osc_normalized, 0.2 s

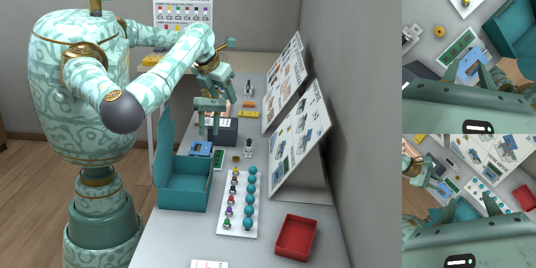R 442 -220 319, 37 37 -85, 71 -71 0, 60. L 411 -5 105, -5 -35 -94, -89 -42 20, 45. Base. Camera 352 -1306 721, 2 90 -43, 100 -2 0

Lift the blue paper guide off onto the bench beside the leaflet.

[0.000, 0.000, 0.000, 0.000, 0.000, 0.000, -0.09, -0.146, 0.036, 0.004, -0.120, -0.160, -0.423, 0.18, 0.000, 0.000, 0.000]
